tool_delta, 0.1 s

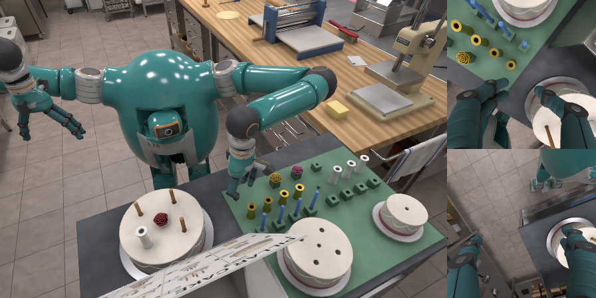R -490 489 558, 0 100 0, 100 0 8, 126, tips 0 -75 146, 12 74 147, -12 74 147. L 36 598 443, 2 100 1, -54 2 -84, 42, tips 0 30 146, 12 -29 147, -12 -29 147. Base. Camera 786, -2 71 71, 100 2 0

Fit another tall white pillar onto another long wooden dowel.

R500500500500500500500 L530455508500500492501t500500500i500500500m500500500
